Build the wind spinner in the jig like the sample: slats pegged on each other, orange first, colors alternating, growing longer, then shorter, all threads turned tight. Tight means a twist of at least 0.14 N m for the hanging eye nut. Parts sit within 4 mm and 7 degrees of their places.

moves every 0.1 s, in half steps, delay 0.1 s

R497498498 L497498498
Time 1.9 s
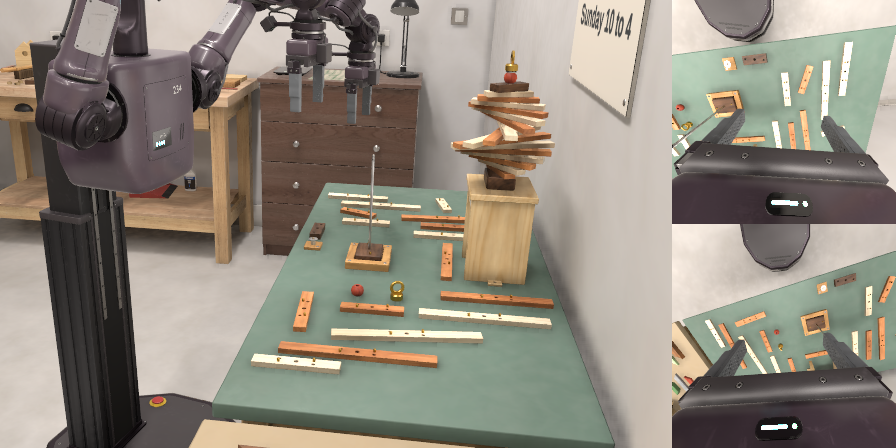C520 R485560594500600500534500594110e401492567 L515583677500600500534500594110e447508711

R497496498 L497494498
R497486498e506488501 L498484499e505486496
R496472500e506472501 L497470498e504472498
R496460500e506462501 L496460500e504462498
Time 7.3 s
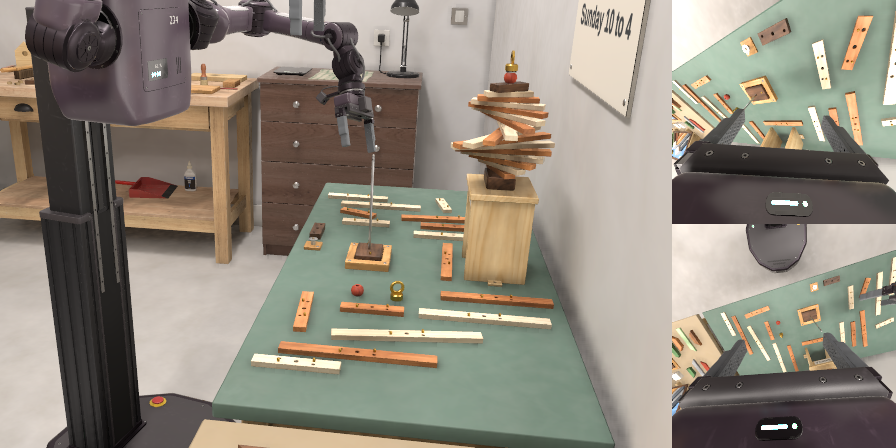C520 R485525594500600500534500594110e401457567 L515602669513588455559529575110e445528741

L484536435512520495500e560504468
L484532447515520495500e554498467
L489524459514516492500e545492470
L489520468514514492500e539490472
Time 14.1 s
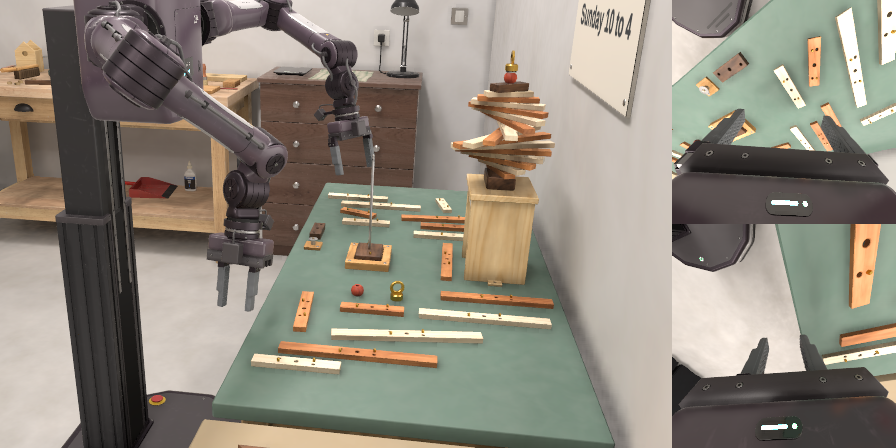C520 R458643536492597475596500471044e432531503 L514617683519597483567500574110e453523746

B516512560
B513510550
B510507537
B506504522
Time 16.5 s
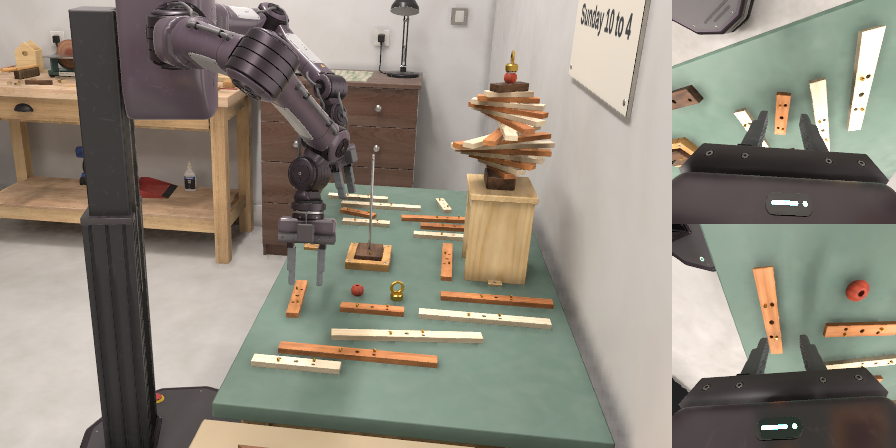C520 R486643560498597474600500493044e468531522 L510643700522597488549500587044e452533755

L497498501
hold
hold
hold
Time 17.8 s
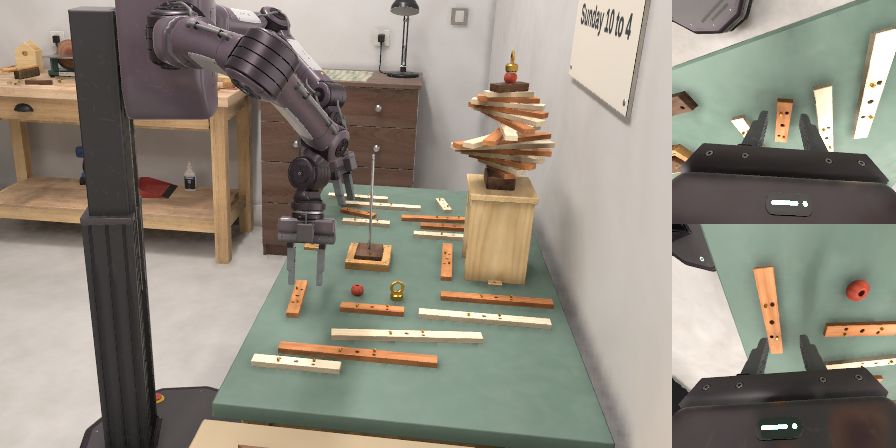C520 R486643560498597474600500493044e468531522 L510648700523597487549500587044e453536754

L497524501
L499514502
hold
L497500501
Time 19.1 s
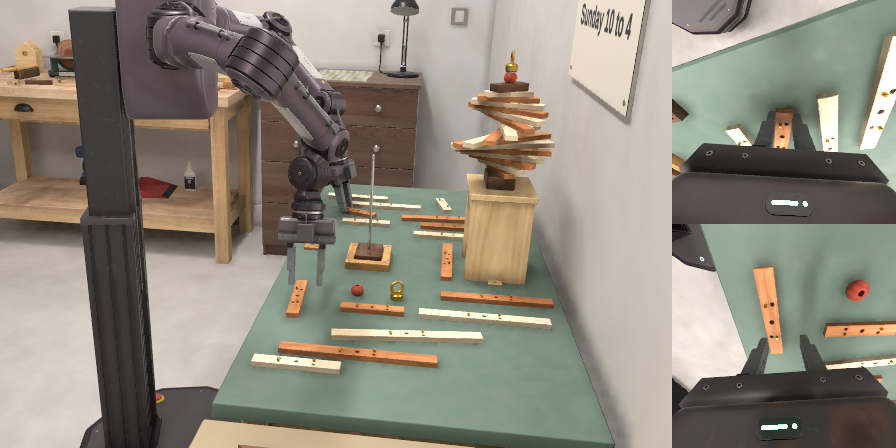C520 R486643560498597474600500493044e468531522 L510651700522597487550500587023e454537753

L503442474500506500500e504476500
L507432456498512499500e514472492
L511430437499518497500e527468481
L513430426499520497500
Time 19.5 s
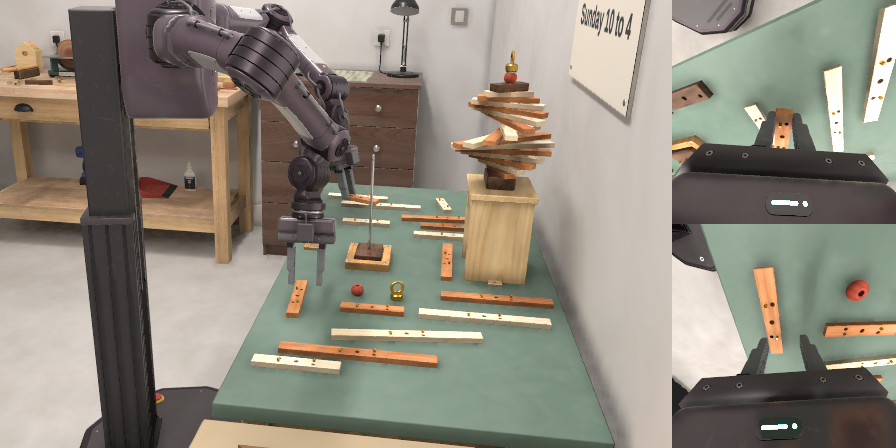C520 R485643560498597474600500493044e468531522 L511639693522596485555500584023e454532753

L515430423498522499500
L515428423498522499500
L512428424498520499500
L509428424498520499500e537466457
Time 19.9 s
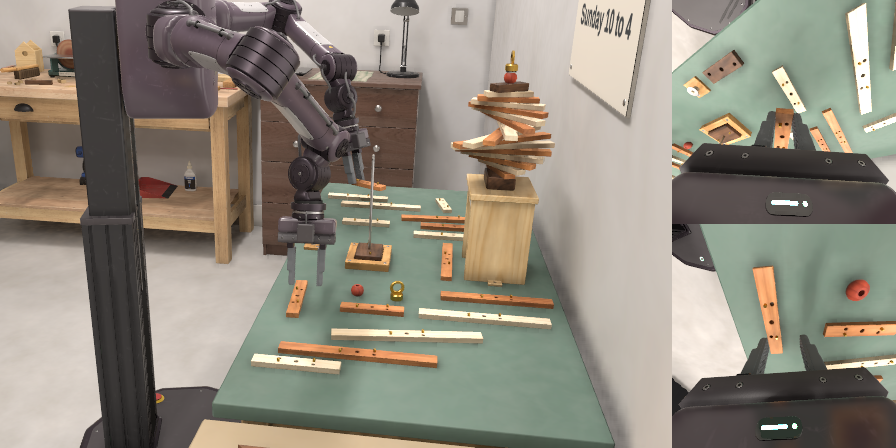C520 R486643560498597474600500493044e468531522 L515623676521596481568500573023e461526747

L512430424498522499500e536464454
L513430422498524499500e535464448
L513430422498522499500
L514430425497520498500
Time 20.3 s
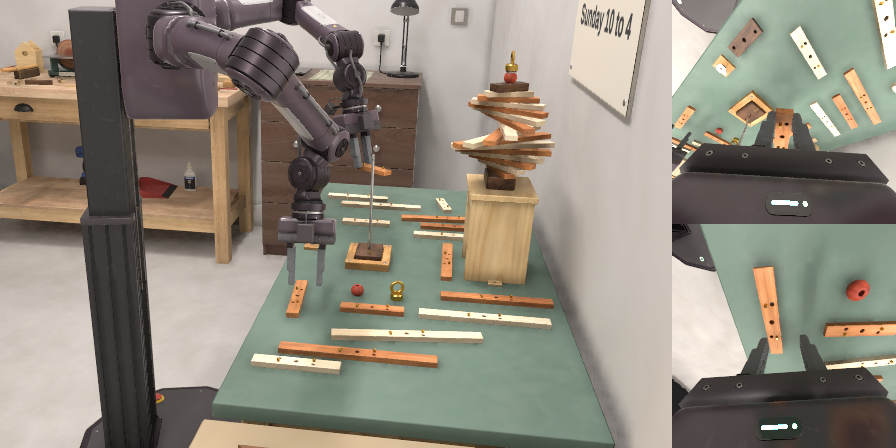C520 R486643560498597474600500493044e468531522 L519606657517596476581500559023e471517734

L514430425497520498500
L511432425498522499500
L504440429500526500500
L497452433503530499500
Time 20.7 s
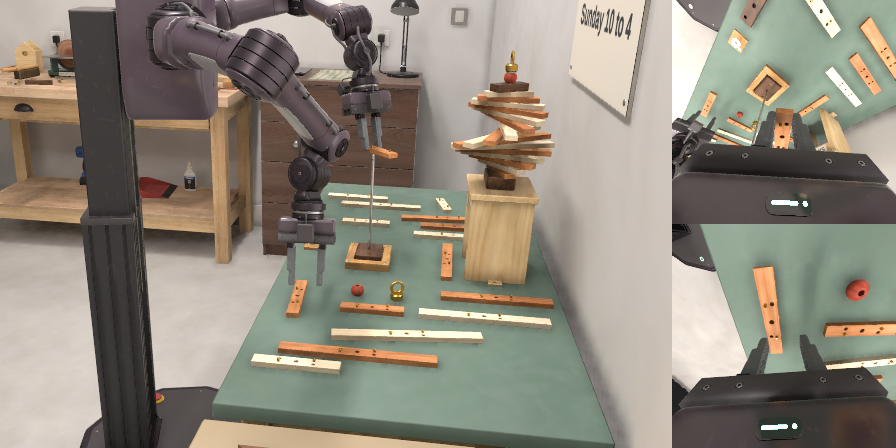C520 R486643560498597474600500493044e468531522 L522593642514595473588500547023e475512726

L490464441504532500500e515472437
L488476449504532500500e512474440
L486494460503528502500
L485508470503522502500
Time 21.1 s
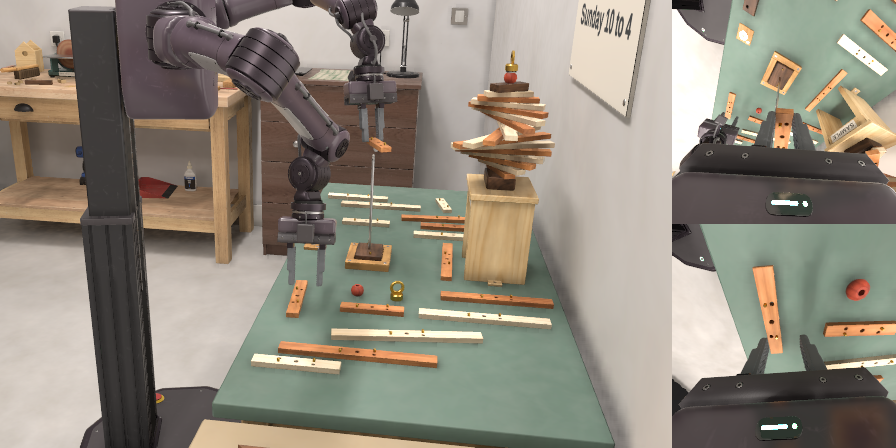C520 R485643560498597474600500493044e468531522 L520587628506596474598500522023e479505710

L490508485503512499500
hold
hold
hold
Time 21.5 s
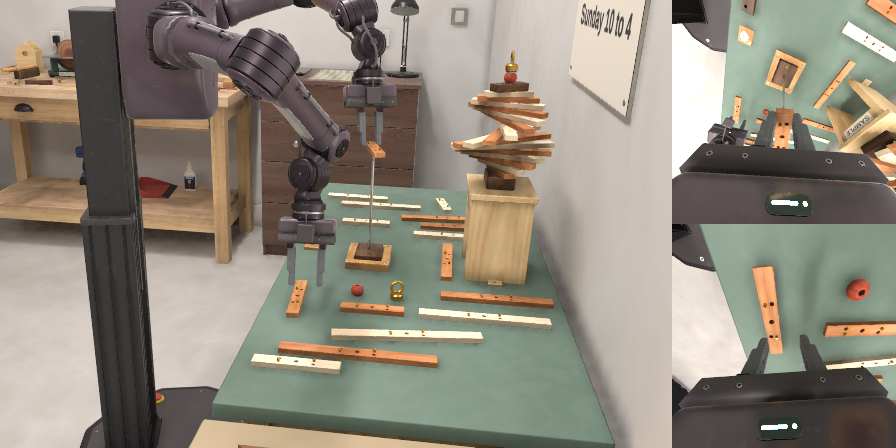C520 R486643560498597474600500493044e468531522 L519588626505597475599500517023e479505707

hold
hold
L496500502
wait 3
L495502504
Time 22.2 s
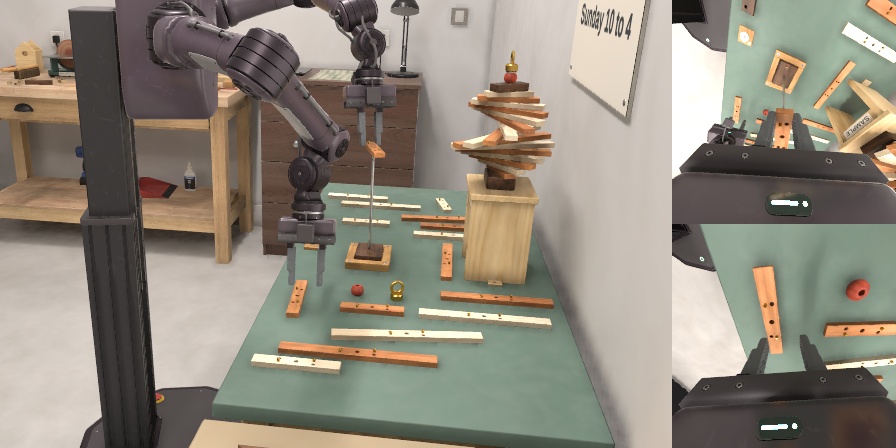C520 R486643560498597474600500493044e468531522 L519588626505597475599500517023e479505708

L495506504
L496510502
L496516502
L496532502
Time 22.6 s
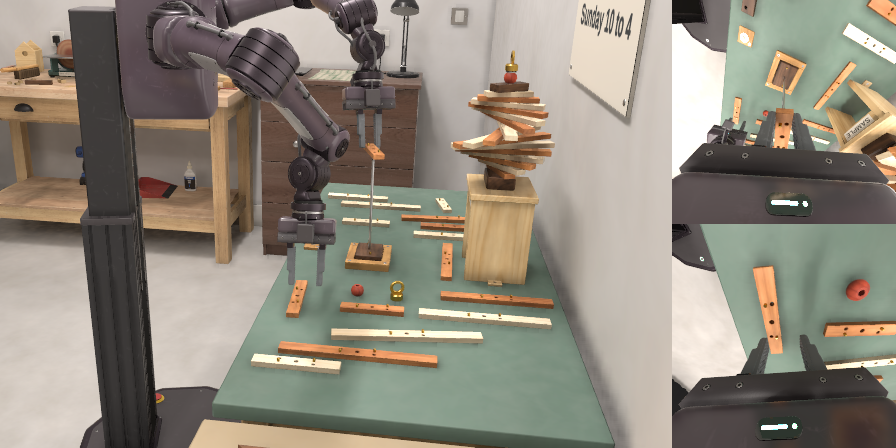C520 R486643560498597474600500493044e468531522 L519590626505597475599500517023e480507708

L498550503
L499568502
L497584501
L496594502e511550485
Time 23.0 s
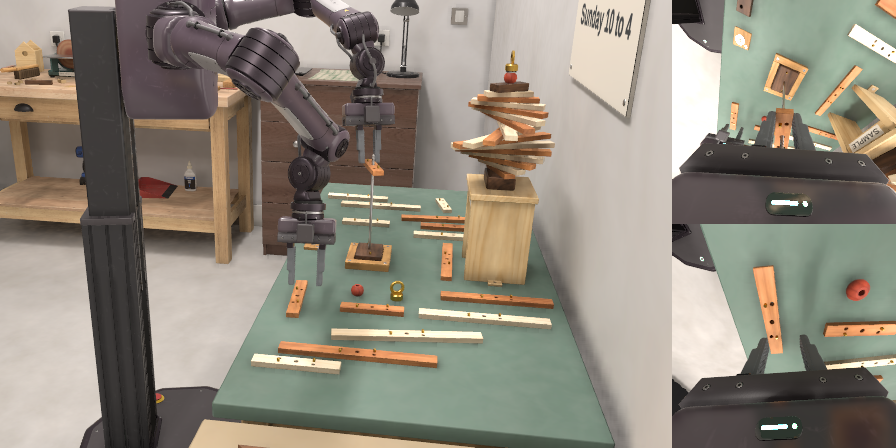C520 R486643560498597474600500493044e468531522 L519603626504597475599500517023e482515707

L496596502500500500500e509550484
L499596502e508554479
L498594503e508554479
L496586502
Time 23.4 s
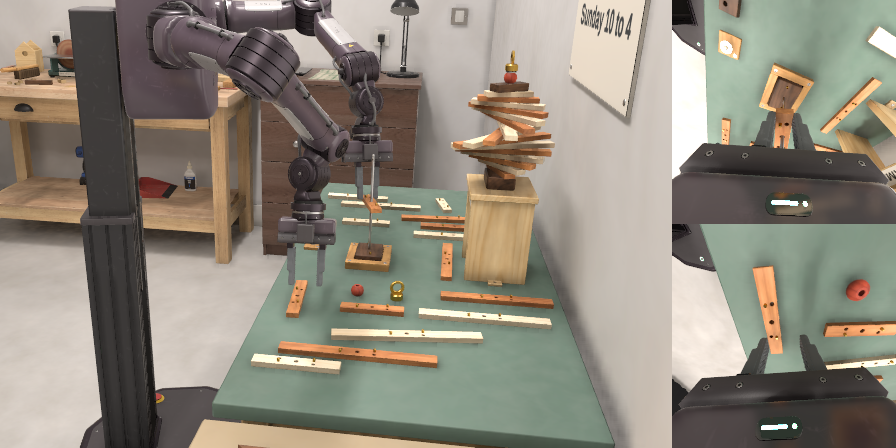C520 R486643560498597474600500493044e468531522 L519625626504597475599500517023e483526703

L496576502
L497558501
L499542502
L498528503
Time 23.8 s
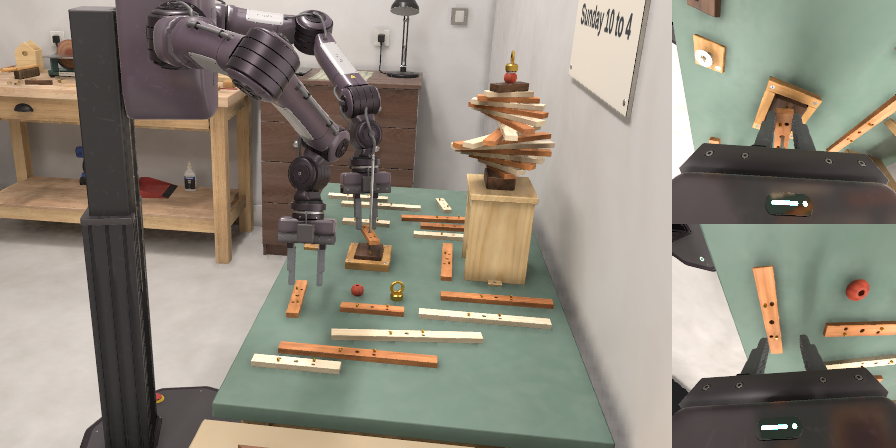C520 R486643560498597474600500493044e468531522 L519640626504597475599500517023e483535700

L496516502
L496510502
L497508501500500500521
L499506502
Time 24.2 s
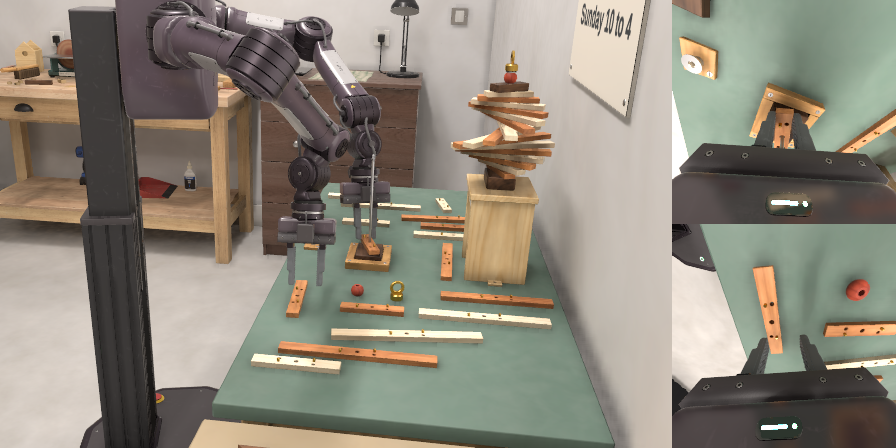C520 R486643560498597474600500493044e468531522 L519644626504597475599500517023e483538699

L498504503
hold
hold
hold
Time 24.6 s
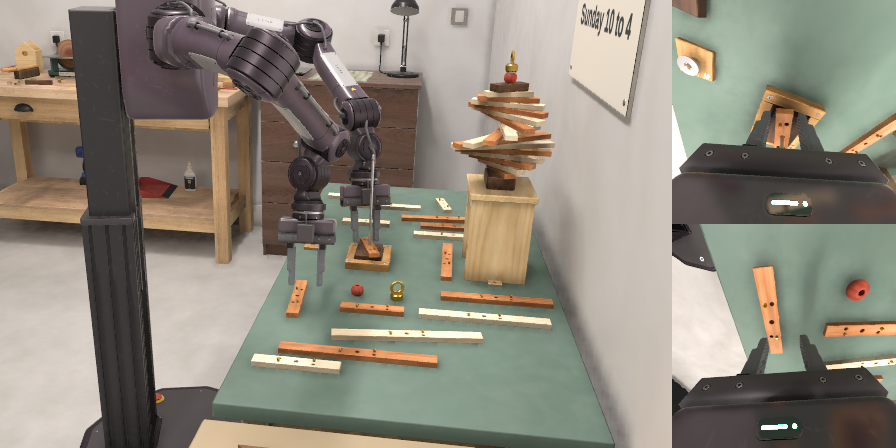C520 R486643560498597474600500493044e468531522 L519645626504597475599500517044e483538699

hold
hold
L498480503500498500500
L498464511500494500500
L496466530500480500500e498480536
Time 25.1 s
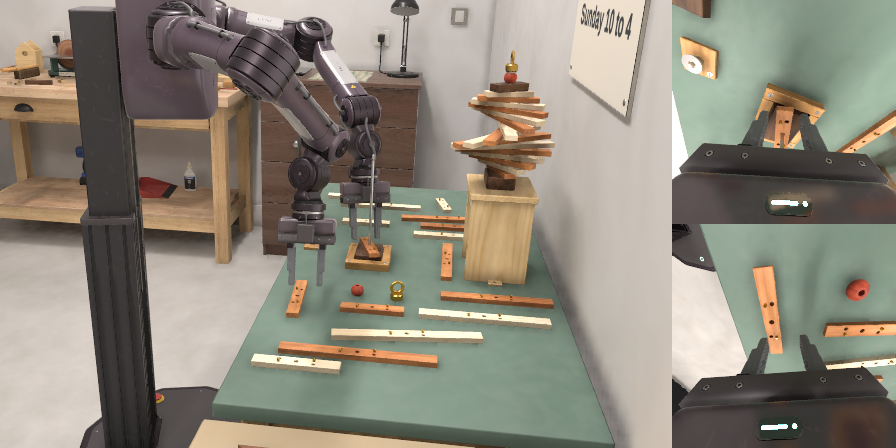C520 R486643560498597474600500493044e468531522 L519642627505597475598500519044e483536701

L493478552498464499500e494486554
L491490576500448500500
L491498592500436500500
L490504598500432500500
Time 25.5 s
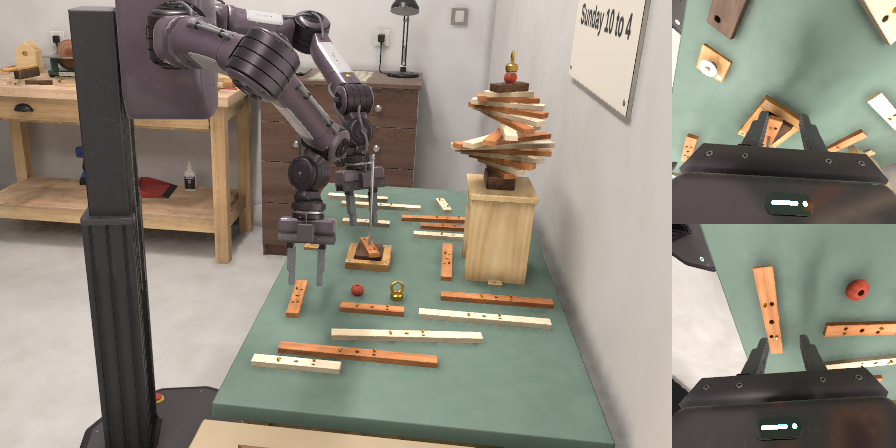C520 R486643560498597474600500493044e468531522 L517639642514597478584500554044e480535717

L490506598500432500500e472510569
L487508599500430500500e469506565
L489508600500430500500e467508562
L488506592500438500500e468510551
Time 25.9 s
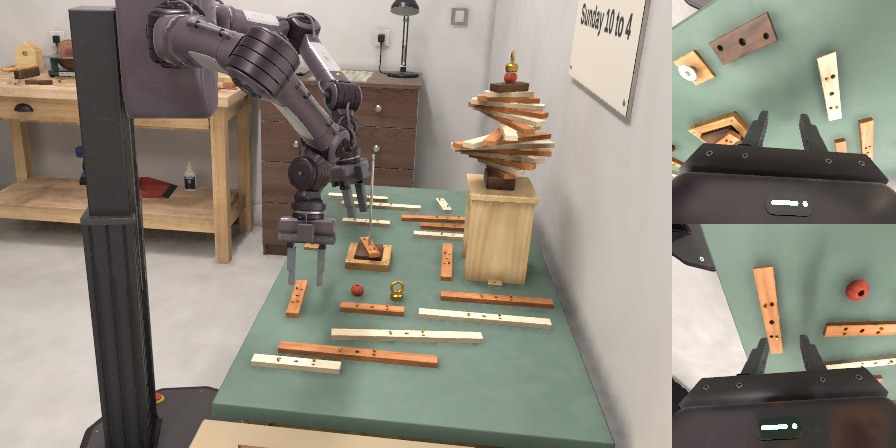C520 R486643560498597474600500493044e468531522 L515641664523597488545500589044e472537732

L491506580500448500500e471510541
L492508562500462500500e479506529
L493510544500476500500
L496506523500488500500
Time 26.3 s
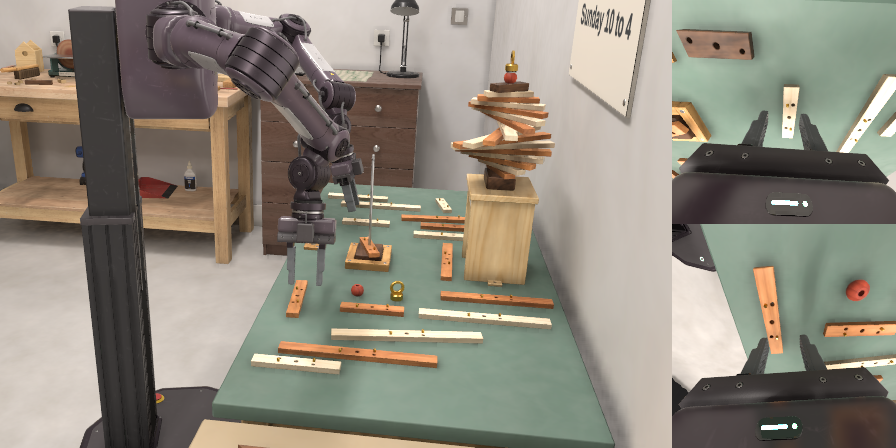C520 R486643560498597474600500493044e468531522 L513642678526597496516500599044e467538740

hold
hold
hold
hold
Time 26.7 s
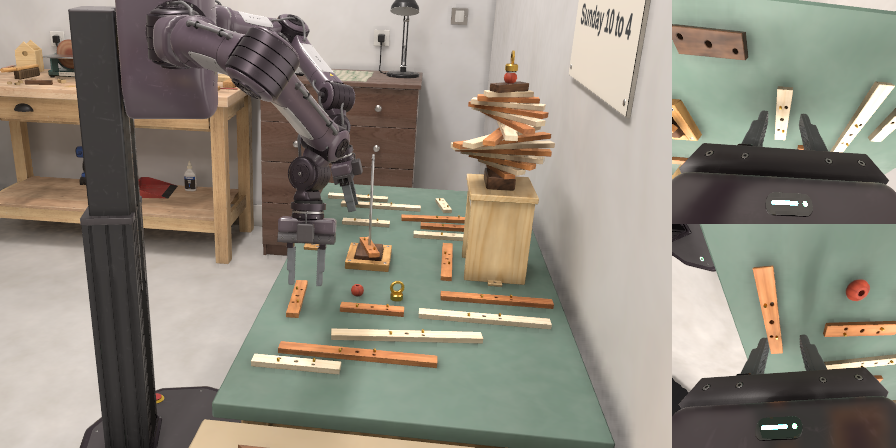C520 R486643560498597474600500493044e468531522 L513643679526597496514500599044e466538740

L497514501
L497530501
L496538500
L498534499
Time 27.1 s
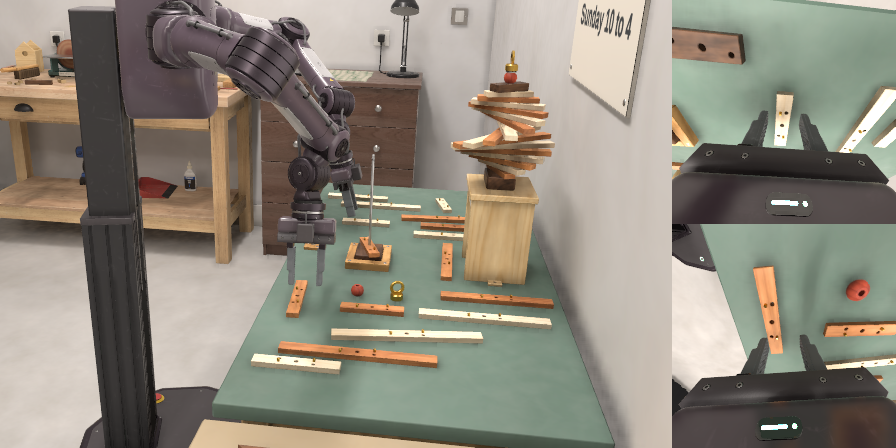C520 R485643560498597474600500493044e468531522 L513647679526597496515500599044e467540739

L497526501
L497514501
L497506501
hold
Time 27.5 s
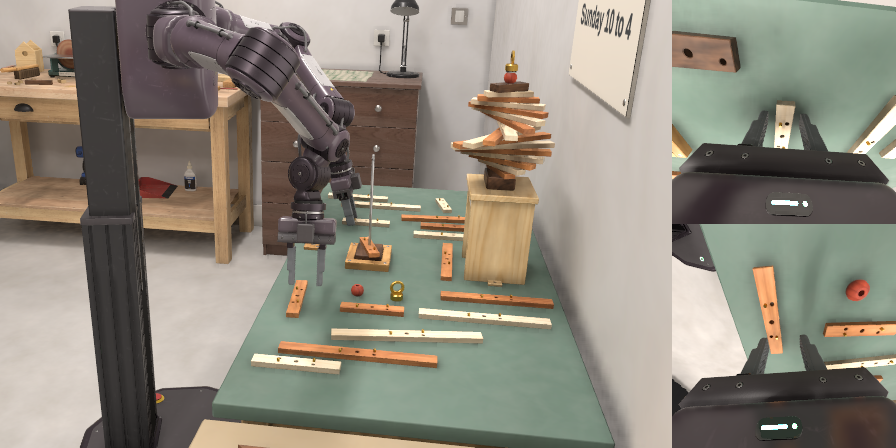C520 R486643560498597474600500493044e468531522 L513652678526597496515500599044e467544738

hold
L499498502500500500460
L499498502500500500460
L499498502500500500460
L497498501500500500461
hold
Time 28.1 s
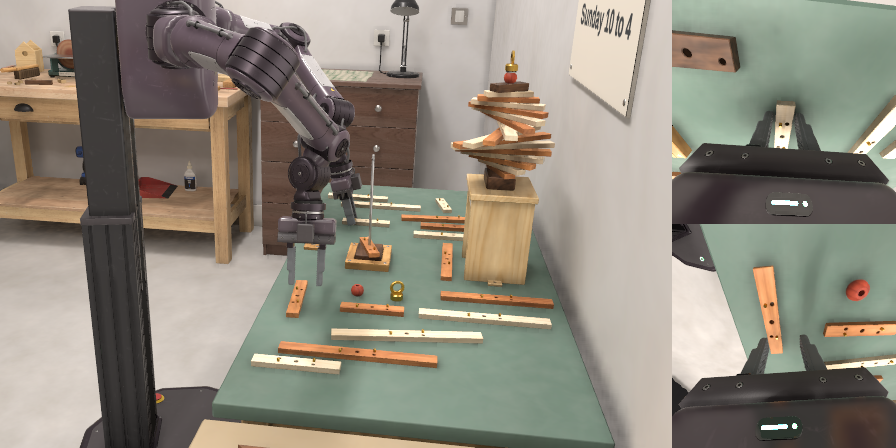C520 R486643560498597474600500493044e468531522 L513652678525597496515500599024e467544738

hold
L497496501
L498478499500502500500
L501456494500504500500e505474503
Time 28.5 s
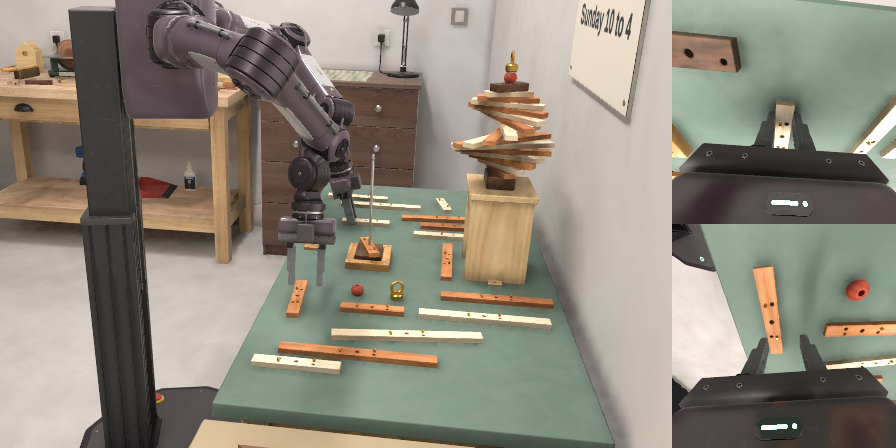C520 R486643560498597474600500493044e468531522 L513651678525597496515500599023e467543738

L503436479498510499500e510462499
L503422458501518498500
L507414444501526498500
L508412435500530500500
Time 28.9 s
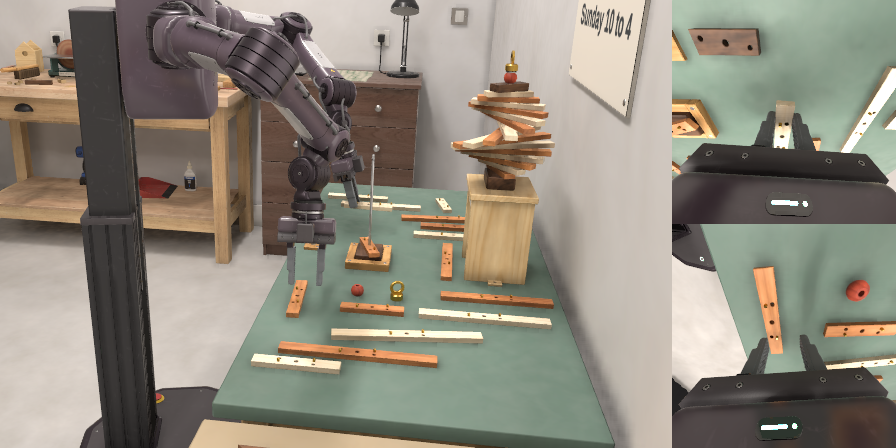C520 R485643560498597474600500493044e468531522 L514637672526596494525500597023e469537738

L509410433498530499500
Re503500502 L509410433499530497500e522454466
L507412432499532497500e523450460
L503412430498534499500
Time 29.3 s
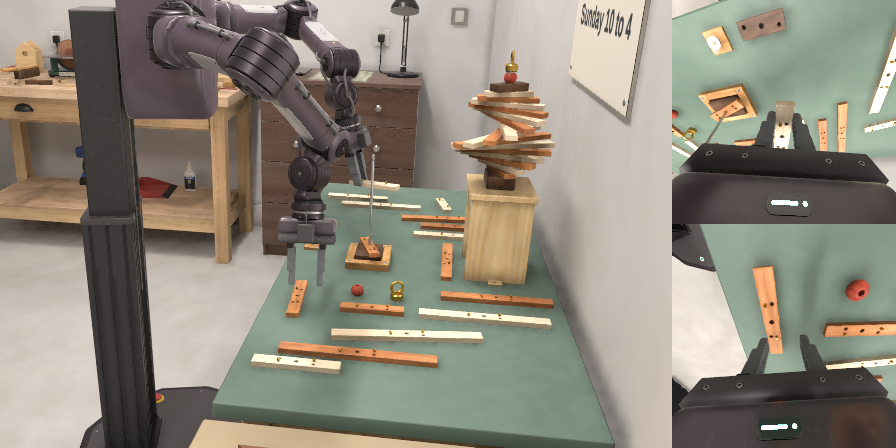C520 R486643560498597474600500493044e468531522 L517615655524596486550500587023e474525730

L504412433498532499500
L506412434498530499500
L503418435498532499500
L499426435498534499500e511458453
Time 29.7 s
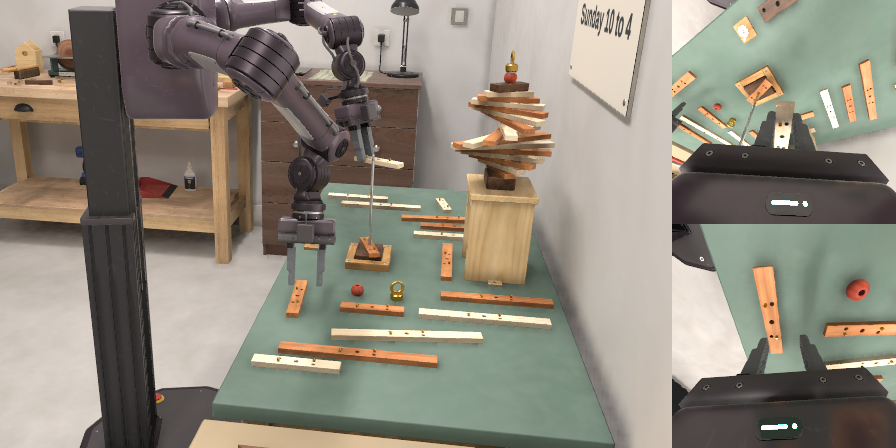C520 R486643560498597474600500493044e468531522 L519596640521596480570500572023e478516721

L493442440502534501500
L489458447503534502500
L486482457502530501500
L487500467502524501500
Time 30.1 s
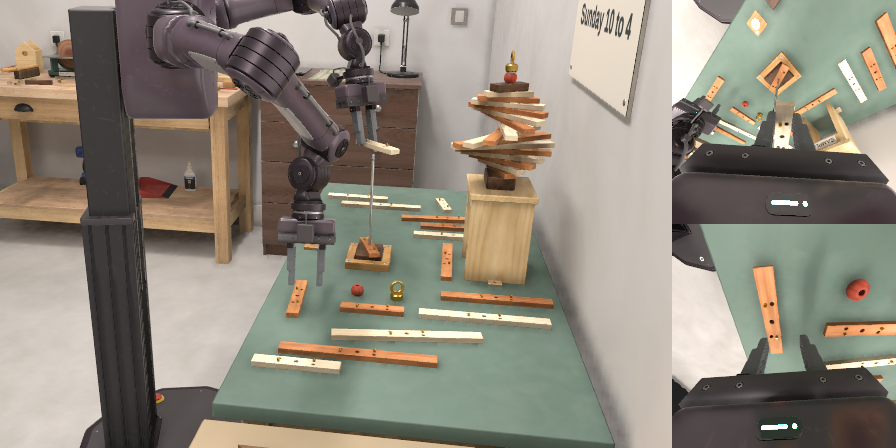C520 R486643560498597474600500493044e468531522 L517587627514596477586500552023e480510711

L493506484502514501500
hold
L496498502
hold
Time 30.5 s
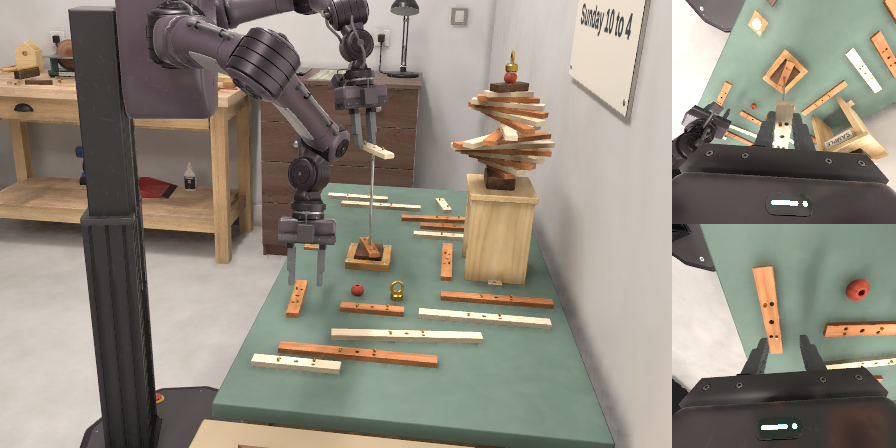C520 R486643560498597474600500493044e468531522 L516588625512597477589500546023e480510709

hold
hold
L497502501
L496506502
L496510502
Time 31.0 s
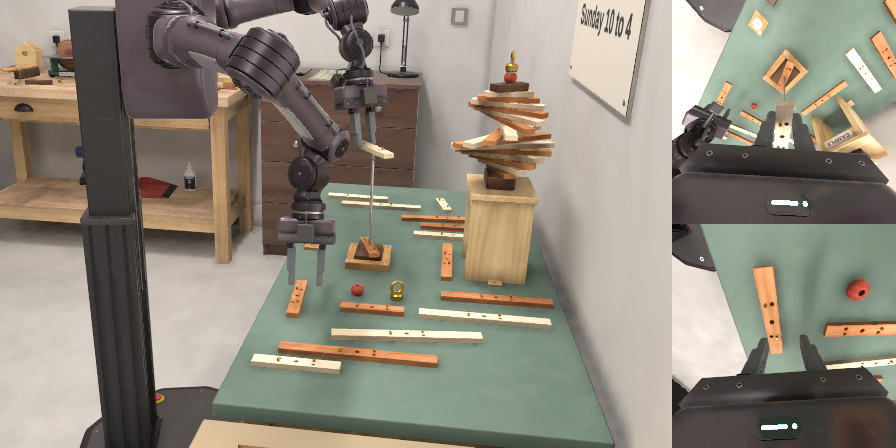C520 R486643560498597474600500493044e468531522 L516588625512597477589500546023e480510709

L498516503
L498530503
L496548502
L496566502
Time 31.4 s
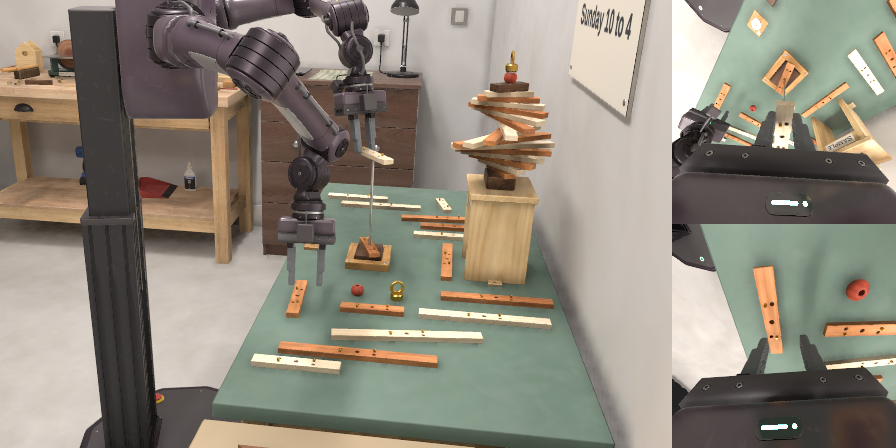C520 R486643560498597474600500493044e468531522 L516593625512597477589500546023e481512709

L499580502e508542491
L499590502e507544488
L496592502e506548490
L496592502e506550485
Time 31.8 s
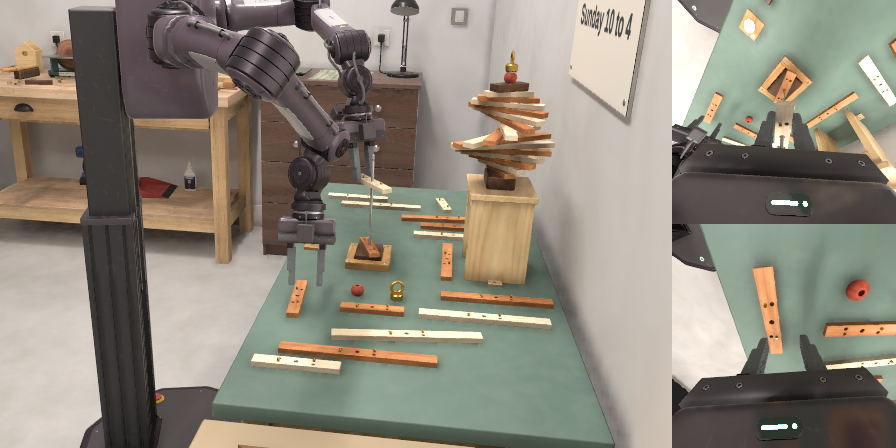C520 R486643560498597474600500493044e468531522 L516613625512597477589500546023e483524707

L496590502
L496582502
L498570503
L497554501
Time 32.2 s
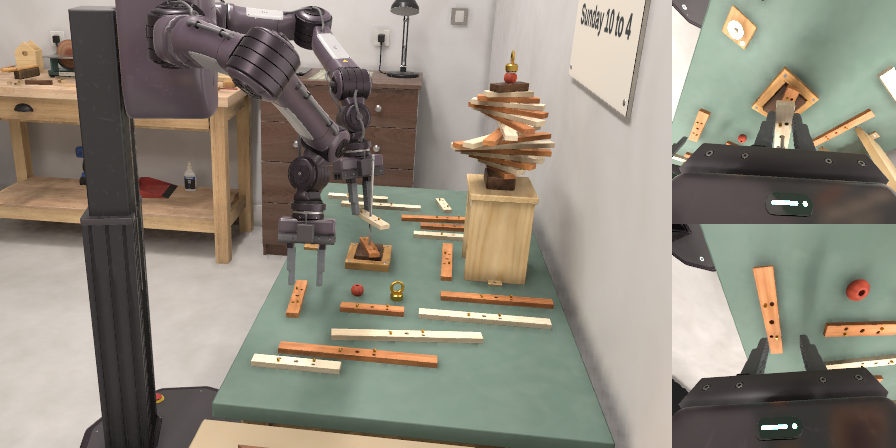C520 R486643560498597474600500493044e468531522 L516632625512597477589500546023e483534704

L497540501
L499526502
L498516503
L496510502
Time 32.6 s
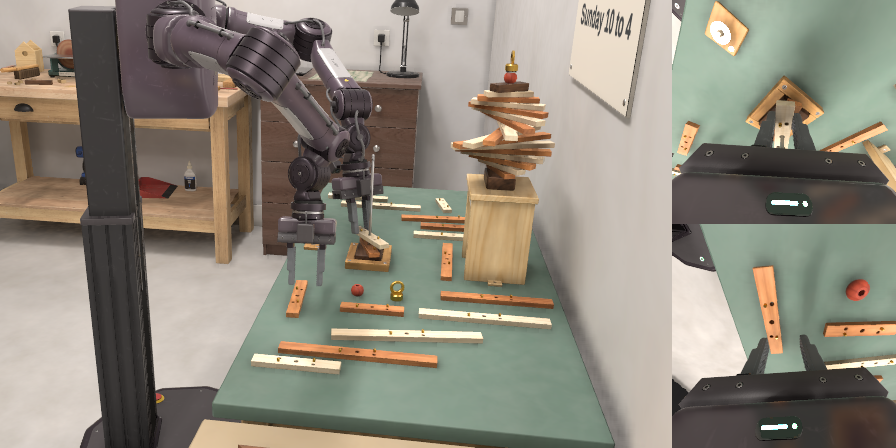C520 R486643560498597474600500493044e468531522 L516640625512597477589500546023e483538703

L497508501500500500521
L497506501e502502489
L497504501e501496494
hold
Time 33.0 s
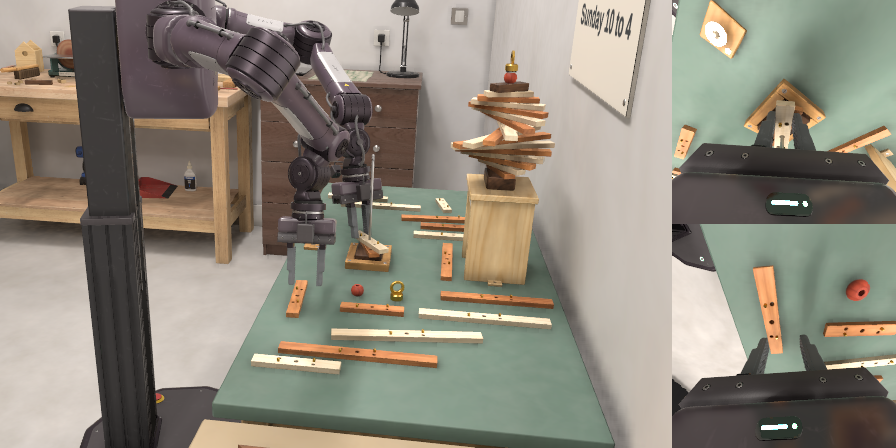C520 R486643560498597474600500493044e468531522 L516643625512597477589500546023e483539701

hold
hold
hold
hold
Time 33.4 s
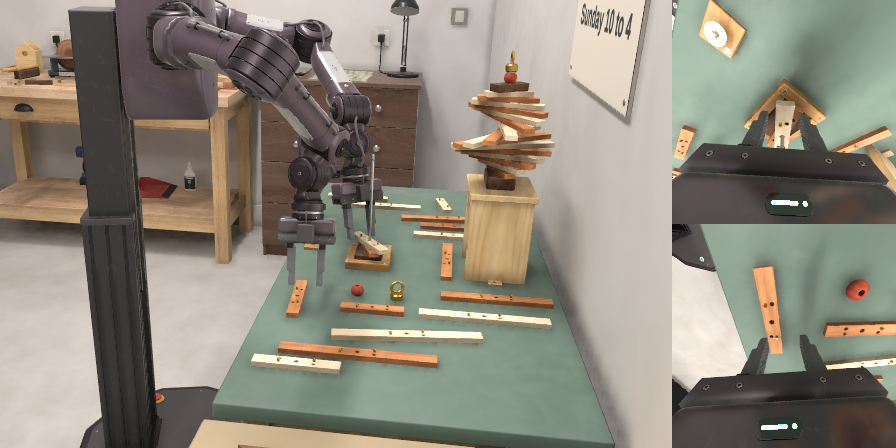C520 R486643560498597474600500493044e468531522 L516643625512597477589500546044e483539701

hold
R494498515 L498480508500498500500
R491496532 L498464520500496500500
R487496546 L497466549500488500500
R484498551500502500500 L494478578500480500500
